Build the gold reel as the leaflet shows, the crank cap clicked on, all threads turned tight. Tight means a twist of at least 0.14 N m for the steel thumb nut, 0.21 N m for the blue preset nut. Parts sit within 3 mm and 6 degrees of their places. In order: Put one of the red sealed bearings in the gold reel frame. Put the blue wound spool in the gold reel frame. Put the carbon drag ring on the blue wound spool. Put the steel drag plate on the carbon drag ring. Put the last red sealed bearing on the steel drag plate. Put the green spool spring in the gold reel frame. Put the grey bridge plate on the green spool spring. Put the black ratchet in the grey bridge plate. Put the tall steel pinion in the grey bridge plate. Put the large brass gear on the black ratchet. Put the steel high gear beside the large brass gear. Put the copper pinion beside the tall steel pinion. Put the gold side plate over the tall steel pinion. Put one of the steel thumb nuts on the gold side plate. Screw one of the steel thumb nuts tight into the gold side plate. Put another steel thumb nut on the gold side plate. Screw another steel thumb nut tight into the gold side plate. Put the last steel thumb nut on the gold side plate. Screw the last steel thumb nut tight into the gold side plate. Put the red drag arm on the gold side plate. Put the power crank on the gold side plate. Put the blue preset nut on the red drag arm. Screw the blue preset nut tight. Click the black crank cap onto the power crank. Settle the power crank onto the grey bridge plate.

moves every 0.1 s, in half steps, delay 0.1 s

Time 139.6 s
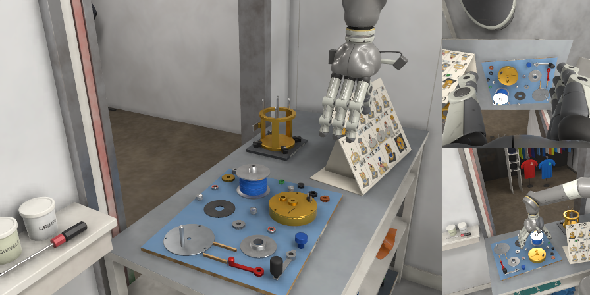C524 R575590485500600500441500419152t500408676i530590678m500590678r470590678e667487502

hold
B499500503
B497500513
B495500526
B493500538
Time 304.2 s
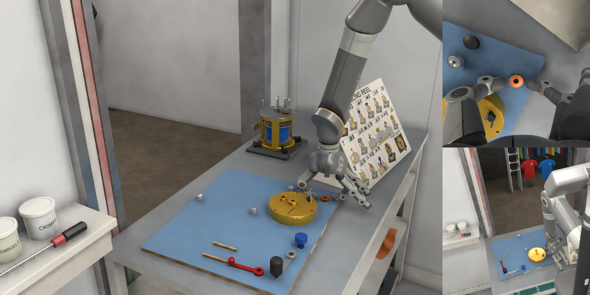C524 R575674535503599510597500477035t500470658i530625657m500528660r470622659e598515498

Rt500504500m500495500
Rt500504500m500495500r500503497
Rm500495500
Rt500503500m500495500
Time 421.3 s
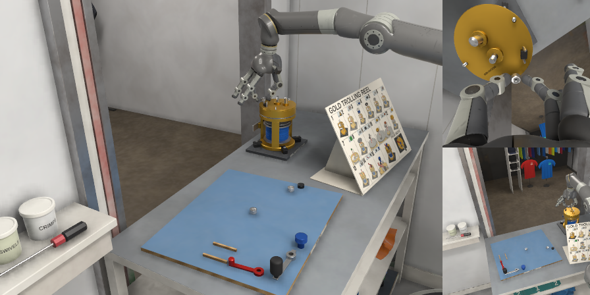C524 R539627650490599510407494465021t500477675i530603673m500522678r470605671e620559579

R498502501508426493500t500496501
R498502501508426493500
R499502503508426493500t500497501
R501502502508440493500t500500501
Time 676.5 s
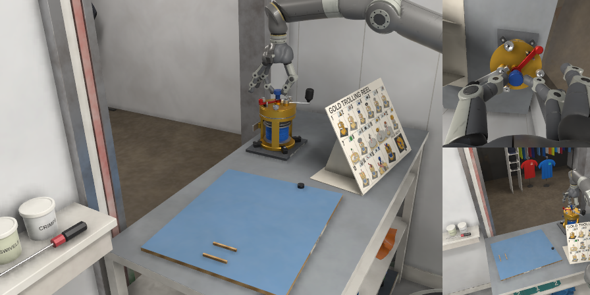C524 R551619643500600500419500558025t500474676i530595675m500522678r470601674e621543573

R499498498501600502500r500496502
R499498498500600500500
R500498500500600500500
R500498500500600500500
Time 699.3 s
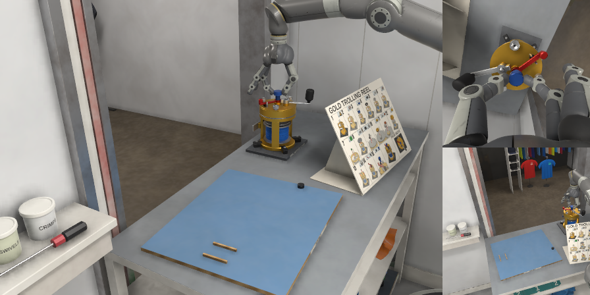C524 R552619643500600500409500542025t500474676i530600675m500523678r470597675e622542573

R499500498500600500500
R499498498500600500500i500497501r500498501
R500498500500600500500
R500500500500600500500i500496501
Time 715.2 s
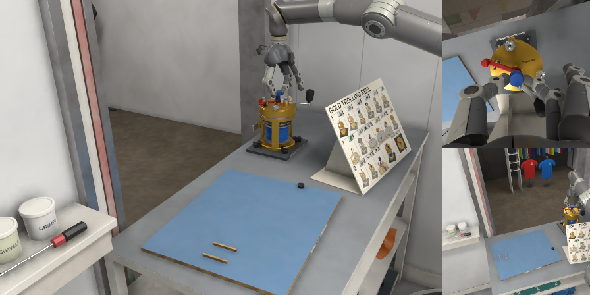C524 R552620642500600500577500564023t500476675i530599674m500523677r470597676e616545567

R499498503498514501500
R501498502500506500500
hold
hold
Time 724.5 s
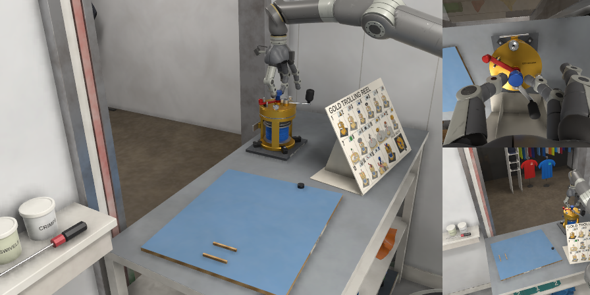C524 R552620643500600500557500582033t500470676i530596676m500527678r470595675e617546569

R500500500500482500500i500520487r500517490
Rt500499500i500515489m500501500r500513491
R502500499i500512491r500509493
Ri500507494r500508494
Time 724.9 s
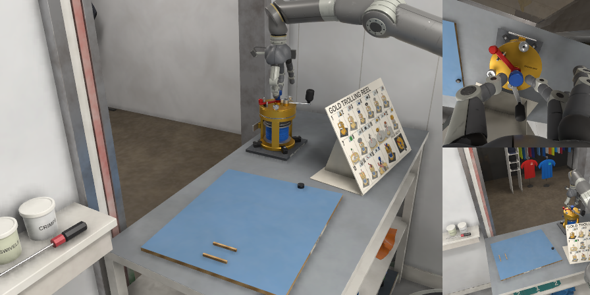C524 R552619642500600500535500594035t500469676i530617663m500528678r470615664e618545569

Ri500504496
Rt500504500i500502498m500496500r500505497
hold
Rt500504500m500496500
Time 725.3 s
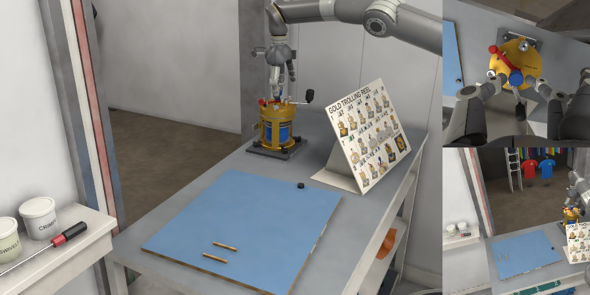C524 R552620642500600500536500593035t500470676i530624657m500528678r470623658e618545569

Rt500504500m500496500
Rt500499500m500496500
Rt500504499i500499501m500493498r500499501
Rt500516494i500494505m500476490r500495504
Rt500527489i500493506m500462481r500493506
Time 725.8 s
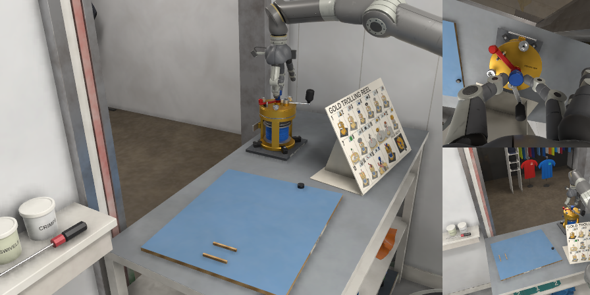C524 R552620643500600500536500593027t500473676i530624657m500523678r470625657e618545569

R500498500500502500500t500530487i500492506m500458477r500493506
R500498500500506500500t500530487i500492506m500457477r500492506
R500498500500512500500i500492506r500492506
R500498500500518500500i500492505r500492506
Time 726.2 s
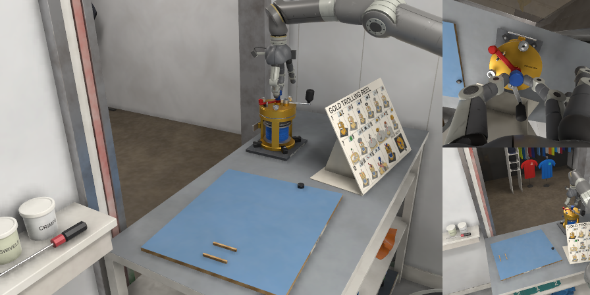C524 R552620642500600500538500593023t500475675i530615664m500522677r470616664e618545569

R500498500500522500500i500492505r500492505
R500498500501524502500i500492505r500492505
R498498501501526502500i500492505
R497498502500526500500i500492504r500494503
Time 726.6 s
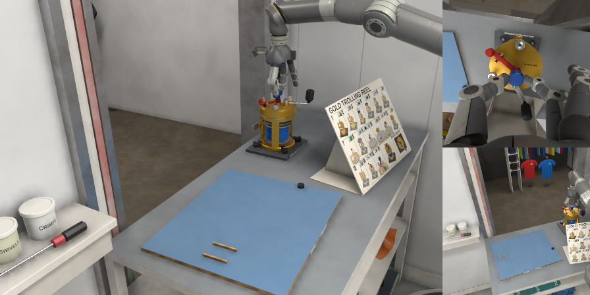C524 R552620642500600500550500586023t500475675i530606671m500522677r470606671e617545568

R497498502500526500500i500493504
R498498504500526500500i500494503r500496502
R498498504500526500500r500496502
R498498501500526500500
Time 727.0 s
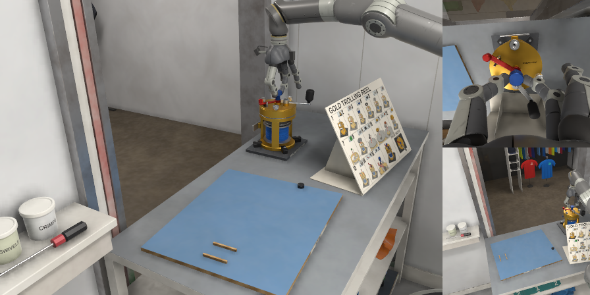C524 R552620642500600500565500576023t500475675i530597676m500522677r470600674e617545568

R500498500500526500500
R500498500500526500500r500497501
R499498503501526502500
R498498504501526502500
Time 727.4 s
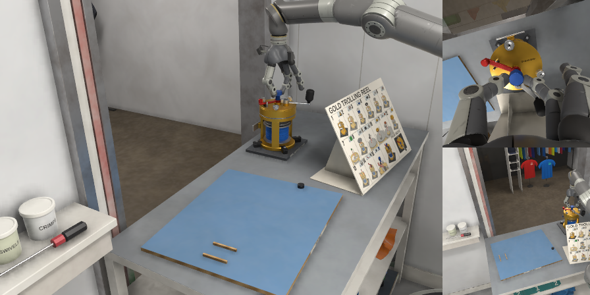C524 R552620642501600500577499563023t500475675i530595676m500522677r470597676e616546568

R498498504500526500500
R499500503498526501500
R499500503500524500500
R501498502500516500500
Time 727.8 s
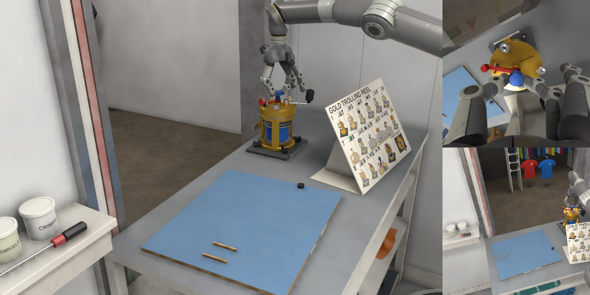C524 R552620642500600500587500549023t500475675i530595676m500522677r470595676e616546568

hold
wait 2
Rt500523491m500466484
Rt500508497m500488496
Rt500499500m500501500
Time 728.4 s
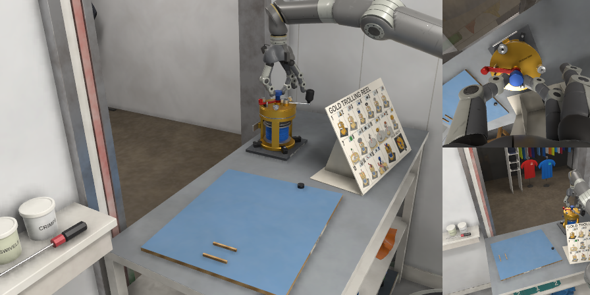C524 R552620643500600500590500544023t500475675i530595676m500522677r470595676e616546568

R500500500500504500500t500498500m500502500
Rt500497500m500503500
Rt500497500m500503500
Rt500495500i500514492m500505500r500515492
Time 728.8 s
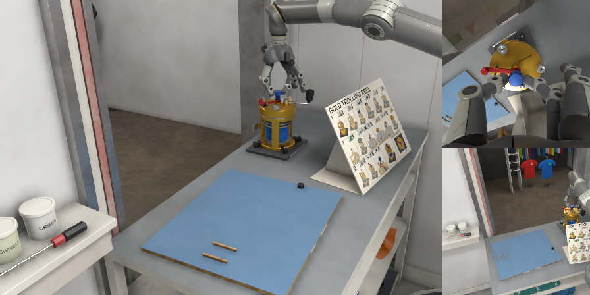C524 R552619643500600500590500543029t500472675i530595676m500525678r470595676e616547568

Rt500497500i500517491r500520489
Ri500517490r500522486
Ri500516489r500515489
R500498500i500512491r500510492
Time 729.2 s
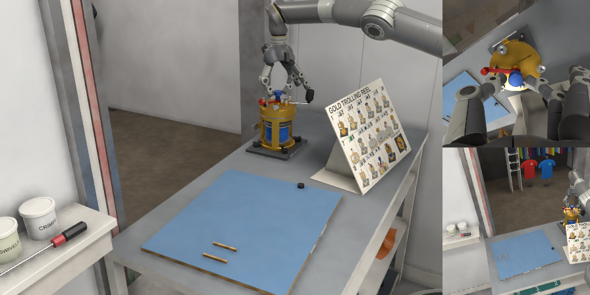C524 R552620643500600500591500542038t500468676i530611668m500529678r470614666e616547568

R500490500i500509493r500506495
R502484499
R502480499i500502498
R500480500i500502498r500501499
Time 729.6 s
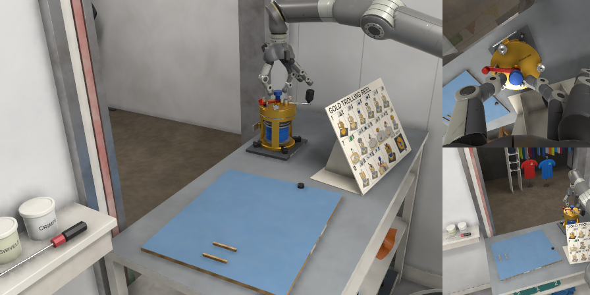C524 R552618643500600500591500542038t500468676i530623659m500530678r470624658e616546568

Ri500503497
hold
R500500500
Ri500504496
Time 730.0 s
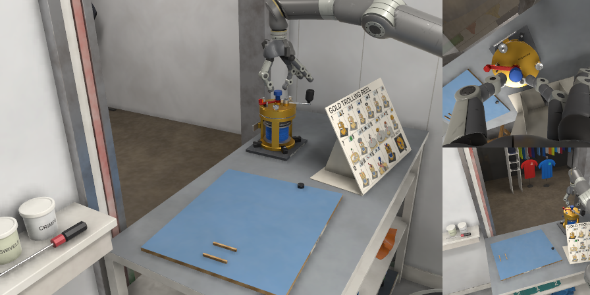C524 R552615643500600500591500542038t500468676i530622659m500530678r470624657e617546568

Rt500499501m500501501
Rt500491504m500509503
Rt500471506m500528505
Rt500453503m500542503
Rt500450497m500545498
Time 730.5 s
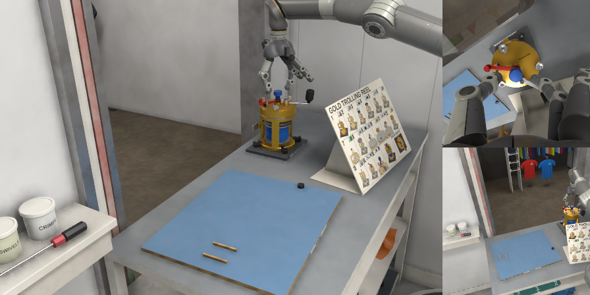C524 R552615643500600500591500542073t500452681i530622659m500548683r470624657e617546568

Rm500534495
hold
Rt500491497
Rt500496498
